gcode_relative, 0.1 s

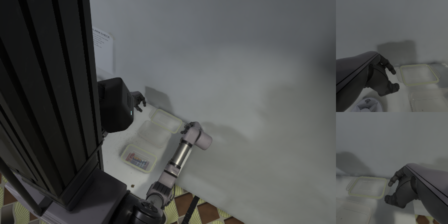R 656 -159 100, 1 59 -81, 98 -16 -11, 14, tips 15 26 125, 22 66 125, 5 44 74, -11 40 66, -27 38 60. L 656 109 100, 0 -59 -81, -98 -16 11, 14, tips 15 -26 124, 22 -67 126, 5 -43 74, -11 -40 66, -27 -38 60. Base. Camera -171 -275 1406, 55 16 -82, 46 -88 14

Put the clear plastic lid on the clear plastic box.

T1 G91 G1 X13.3 Y-0.9 Z-17.5 A-1.0 B-0.3 C0.1 S14.0
T2 G91 G1 X13.7 Y-3.1 Z-16.9 A1.0 B0.1 C-0.1 S14.4
